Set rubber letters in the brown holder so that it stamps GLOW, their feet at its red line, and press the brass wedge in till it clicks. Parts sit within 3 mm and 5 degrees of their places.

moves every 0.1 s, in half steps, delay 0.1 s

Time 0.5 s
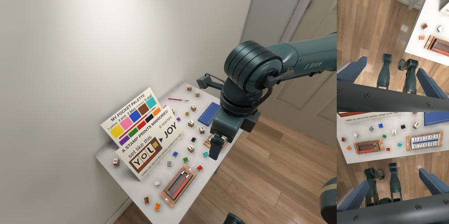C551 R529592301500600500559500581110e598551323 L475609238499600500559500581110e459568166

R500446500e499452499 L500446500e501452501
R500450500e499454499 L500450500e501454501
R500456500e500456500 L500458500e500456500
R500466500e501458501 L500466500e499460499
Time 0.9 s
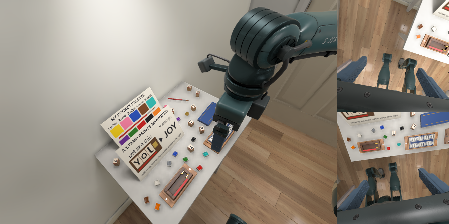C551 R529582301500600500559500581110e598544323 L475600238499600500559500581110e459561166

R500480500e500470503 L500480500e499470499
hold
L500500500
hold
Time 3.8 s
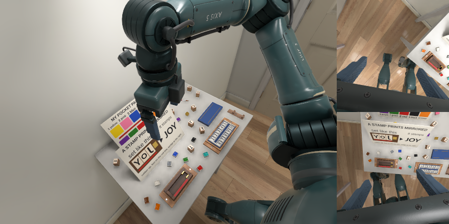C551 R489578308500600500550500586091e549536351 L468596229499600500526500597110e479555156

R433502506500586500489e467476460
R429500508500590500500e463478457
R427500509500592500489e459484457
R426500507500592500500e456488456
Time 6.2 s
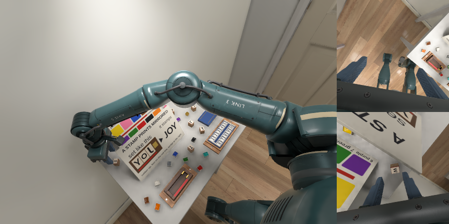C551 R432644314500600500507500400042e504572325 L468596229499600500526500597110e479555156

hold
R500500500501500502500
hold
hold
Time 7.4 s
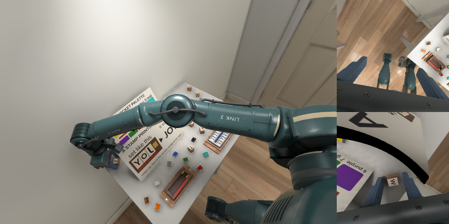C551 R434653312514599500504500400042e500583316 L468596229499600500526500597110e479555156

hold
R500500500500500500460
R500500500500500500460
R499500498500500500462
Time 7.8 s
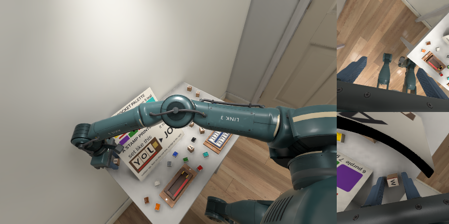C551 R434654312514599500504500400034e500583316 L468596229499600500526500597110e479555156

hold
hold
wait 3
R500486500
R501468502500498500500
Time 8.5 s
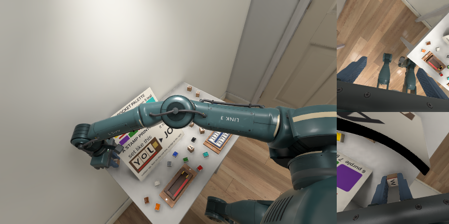C551 R434654311514599501504500400021e500583315 L468596229499600500526500597110e479555156

R501438502500486500500
R499412503500470500500
R499386503500454500500
R501374502500444500500
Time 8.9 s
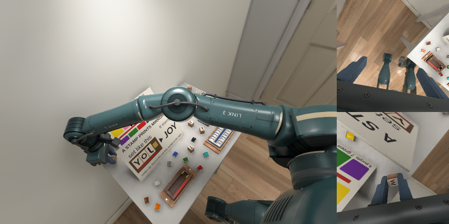C551 R434642312513599502514500401021e501576317 L468596229499600500526500597110e479555156

R504376500500438500500
R510390498502434499500
R525420491502426499500
R538452483500418500500e537438543
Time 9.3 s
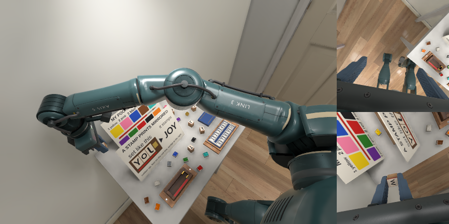C551 R435617312511599508554500416021e503563317 L468596229499600500526500597110e479555156

R553478476500410500500
R560492473499408498500
R563500469499406498500
R561502470499406498500
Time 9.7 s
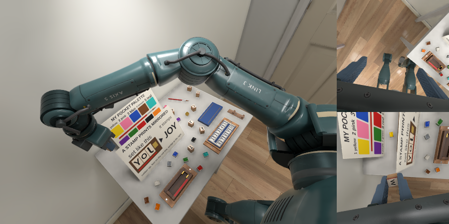C551 R445611307505599513593501464021e512552328 L468596229499600500526500597110e479555156

R563500469500406500500e540482546
R563500469500406500500e539488544
R562502468500406500500e536494541
R560506468499408498500e532502538
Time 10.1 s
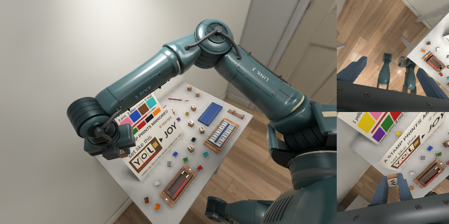C551 R459611300494599513592501538021e522549340 L468596229499600500526500597110e479555156

R559516469499408498500e527510536
R556530473500406500500e523520536
R551544473500406500500e518526536
R549554473500406500500e511532530
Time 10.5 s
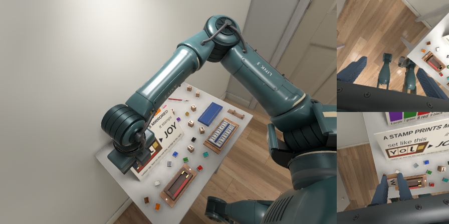C551 R470614295488599508556500583021e526550345 L468596229499600500526500597110e479555156

R549556473500406500500e508536527
R549558473500406500500e507538525
R550558475500406500500e505538520
R548556476500408500500e503536516
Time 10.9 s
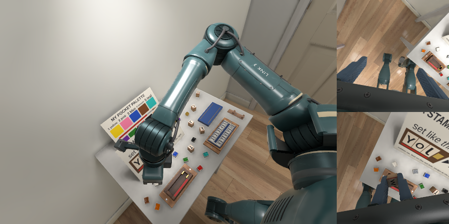C551 R481627289486599498483500599021e528559352 L468596229499600500526500597110e479555156

R545550478500416500500e502530514
R539544480500428500500
R527532486500448500500
R518520492500466500500
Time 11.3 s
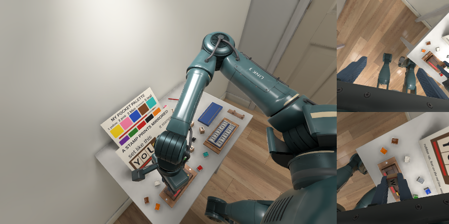C551 R489636285489599491436500577021e528564354 L468596229499600500526500597110e479555156

R507510497500484500500
hold
R500500500
hold
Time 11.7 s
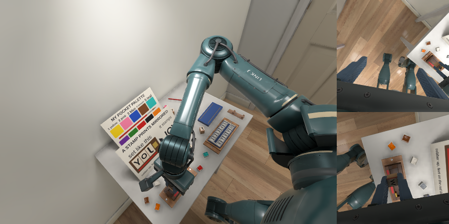C551 R491639283491599490425500566021e528566354 L468596229499600500526500597110e479555156

R500500500
R499510503
R500522504
R499532503
R498536501
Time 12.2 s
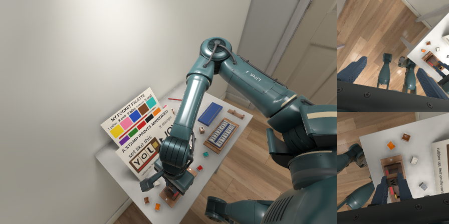C551 R491643284491599490425500566021e527568355 L468596229499600500526500597110e479555156

R497534499
R499528498
R499522498
R497516497
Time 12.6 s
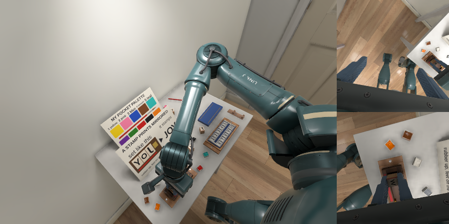C551 R491649284491599490425500567021e526571354 L468596229499600500526500597110e479555156

hold
R499504498
hold
hold
R500504500
R500506500
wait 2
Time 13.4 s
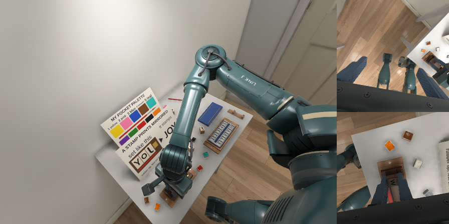C551 R490650283490599490425500567021e525572353 L468596229499600500526500597110e479555156

R500508500499500498512
hold
R500506500
hold
hold
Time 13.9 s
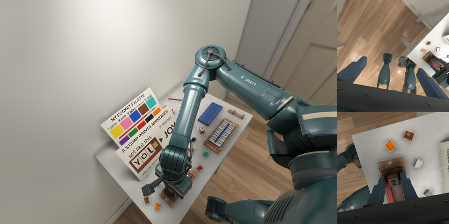C551 R491651283491599490425500566033e525572353 L468596229499600500526500597110e479555156

hold
R501492502
R500476504500502500500e508482503
R503454516500512500500e524470514
R510442537500526500500e544466524
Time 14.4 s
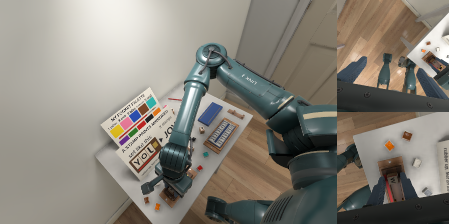C551 R491647284491599490426500567033e526571354 L468596229499600500526500597110e479555156

R519440571501548497500
R526446598503568497503
R531454618503582497500
R535462627502590495500
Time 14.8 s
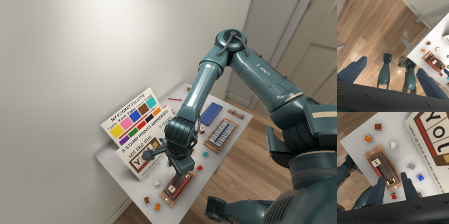C551 R495635300489599495457500590036e539565362 L468596229499600500526500597110e479555156

R537474630502594495500
R538486634500596496500
R539496636499596494500e610540521
R539500636499596494504e599540510
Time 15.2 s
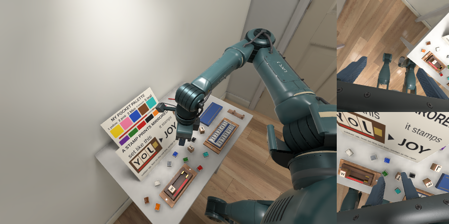C551 R504631330491600501530501595036e570573372 L468596229499600500526500597110e479555156

R538504634499596494500e589540504
R540508633500596496500
R540514633498596496500
R539522631498596496500
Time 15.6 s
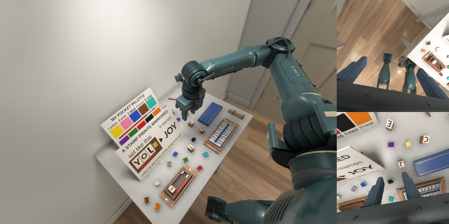C551 R511631353496600504578501562040e584579372 L468596229499600500526500597110e479554156

R539532631497594497500
R539538630497594497500
R538540628497592499500
R536540624497590499500
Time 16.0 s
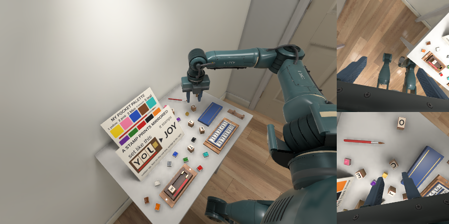C551 R519638379500600502600500499040e593585370 L468596229499600500526500597110e479554156

R533536617498584501500
R528532601500572500500
R519522572500552500500
R512514545500532500500
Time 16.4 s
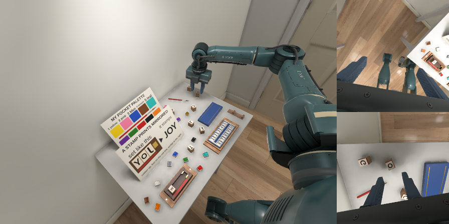C551 R526645401500600500584499447040e594586370 L468596229499600500526500597110e479554156

R505508522501516502500
hold
R501500502502500499500
hold
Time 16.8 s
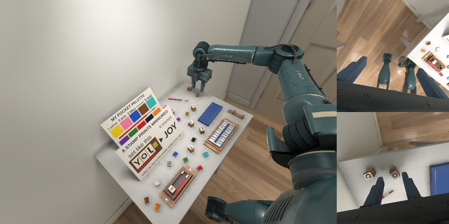C551 R527646405500600499578500438040e593585370 L468596229499600500526500597110e479554156

hold
R500492500500508500500
R499484498500518500500
R499476498500536500500
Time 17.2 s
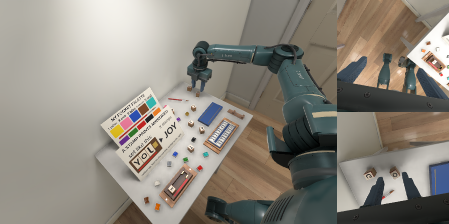C551 R527645405500600500575500434040e593585370 L468596229499600500526500597110e479554156

R502476499500554500500
R502482499500570500500
R504492498498582501500
R505500496498588501500
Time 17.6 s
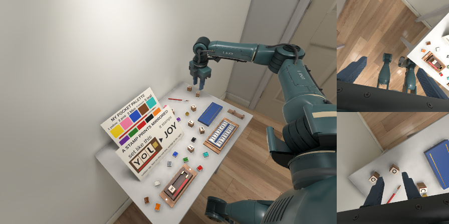C551 R528641405500600500544500410040e594585370 L468596229499600500526500597110e479554156

R505506496500586500500
R503516497500576500500
R503524497500564500500
R504526498500546500500
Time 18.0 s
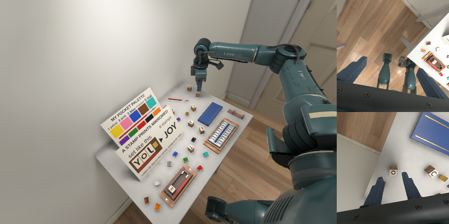C551 R528643404500600500488500401040e595585370 L468596229499600500526500597110e479554156

R502520499500530500500
R500510500500514500500
hold
hold
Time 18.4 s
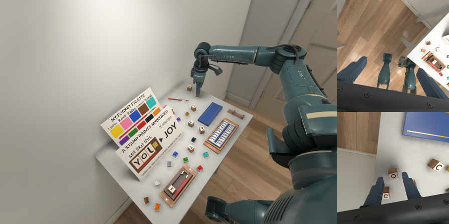C551 R529646404500600500469500405040e595585370 L468596229499600500526500597110e479554156

hold
R502508499
R502516499
R502526499500502500500
R500528500
R499528498
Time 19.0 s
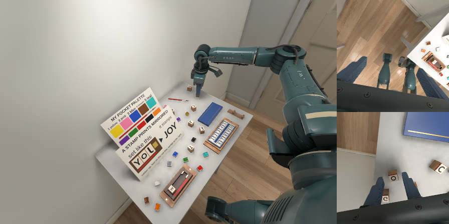C551 R529649404500600500469500405040e595585370 L468596229499600500526500597110e479554156

R499522498
hold
hold
R500500500
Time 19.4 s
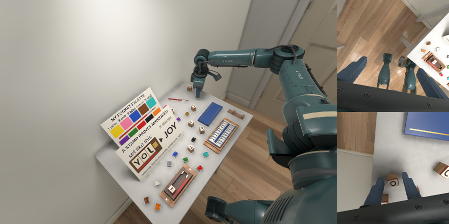C551 R529654404500600500469500405040e594585370 L468596229499600500526500597110e479554156

R500500500500500500460
hold
hold
hold
hold
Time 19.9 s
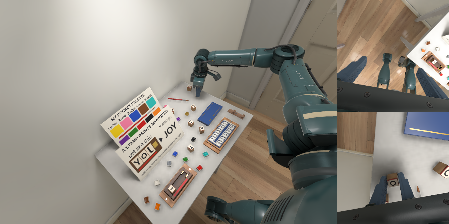C551 R529654404500600500469500405022e594585370 L468596229499600500526500597110e479554156

hold
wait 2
R500488500
R500476496500498500500
R495464480500494500500
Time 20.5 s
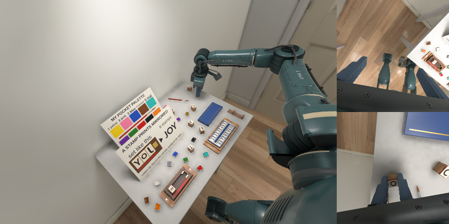C551 R529652404500600500469500405021e594585370 L468596229499600500526500597110e479554156

R488460459500488500500
R479460428500480500500e509506496
R472462403500472500500e505506496
R467468388497468499500e496502500
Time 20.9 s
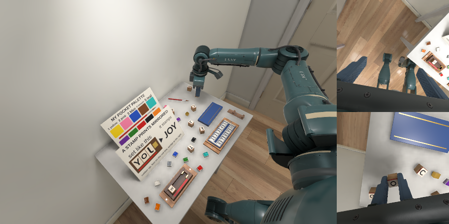C551 R526645393500600501479501402021e597586369 L468596229499600500526500597110e479555156

R465474382497466499500
R465488378497466499500
R464494376500466500500
R464500376498464501500
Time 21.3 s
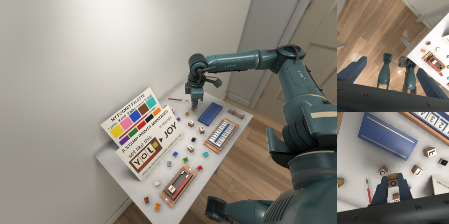C551 R518640369500600500503500400021e594585370 L468596229499600500526500597110e479555156

R465500378498464501500
R465500378498466501500e428470506
R465500378497466499500
R465500378497464499500
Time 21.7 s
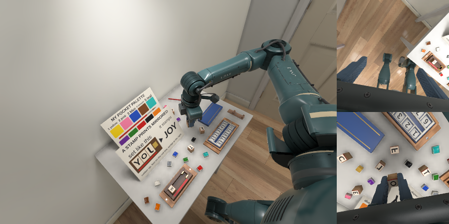C551 R510640340500600500531500405021e577579372 L468596229499600500526500597110e479554156

R464502376498464501500
R464500376498466501500e381466479
R467500377498466501500e378464467
R465500378500466500500e376468457
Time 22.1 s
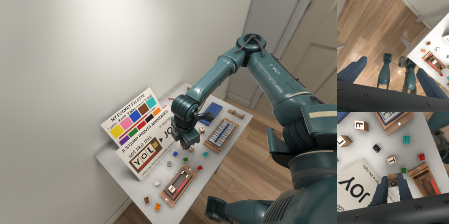C551 R502640315500600500554500416021e553572368 L468596229499600500526500597110e479554156

R466500380498466501500e379478445
R469500391498470501500e396484444
R472500409498474501500e417488447
R480500437498482501500
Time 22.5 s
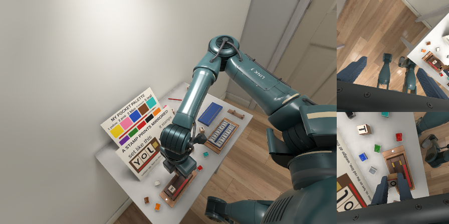C551 R496640293500600500571500430021e531568357 L468596229499600500526500597110e479555156

R489500461498488501500
R494500483
R498500495500498500500
hold
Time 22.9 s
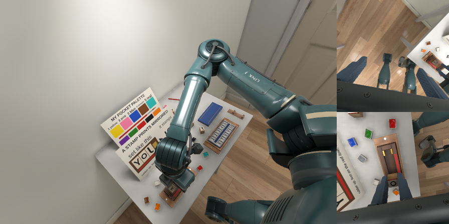C551 R494640287500600500575500434021e526568353 L468596229499600500526500597110e479555156

hold
R502508505
R504520509
R503530507
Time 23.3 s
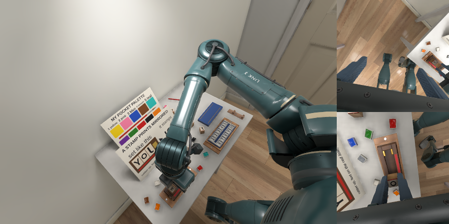C551 R494641288500600500575500434021e526568353 L468596229499600500526500597110e479555156

R502534504
R499532498
R497528497
R497522497
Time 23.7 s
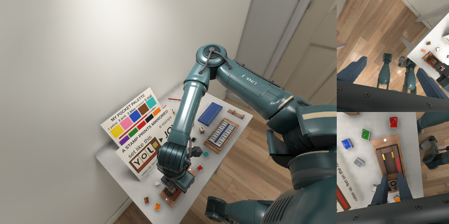C551 R495648288500600500575500434021e526572354 L468596229499600500526500597110e479555156

R497516497
hold
hold
hold
R499506498499500498512
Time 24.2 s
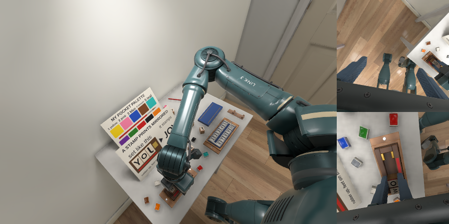C551 R494650288500600500575500434021e524573353 L468596229499600500526500597110e479555156

hold
hold
hold
hold
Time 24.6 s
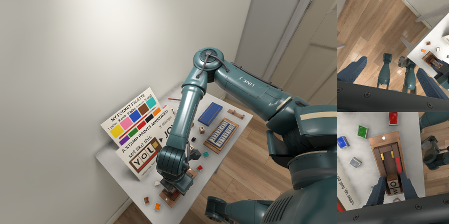C551 R494651288500600500575500434033e524574353 L468596229499600500526500597110e479555156

hold
R500486500
R500470504
R503454516
R509450535501500502503
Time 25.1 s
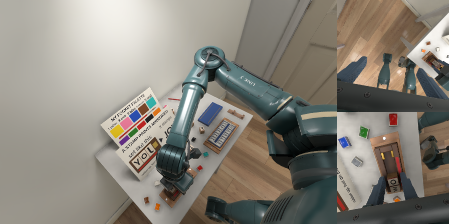C551 R494648288500600500575500434033e525572353 L468596229499600500526500597110e479555156

R518454569
R527464600500498500504e601492560
R532478619e620504562
R533490628502498499500
